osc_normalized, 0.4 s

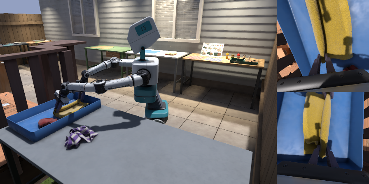R 646 42 39, 26 16 -95, 86 -48 15, 27. L 756 261 47, 50 -7 -86, -76 44 -48, 18. Base. Camera -50 1540 739, 9 -93 -37, -100 -10 -1

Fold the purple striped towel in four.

[0.115, -0.067, 0.095, 0.003, -0.055, 0.002, 0.24, 0.115, -0.060, 0.089, -0.019, -0.107, 0.000, 0.21, 0.000, 0.000, 0.000]
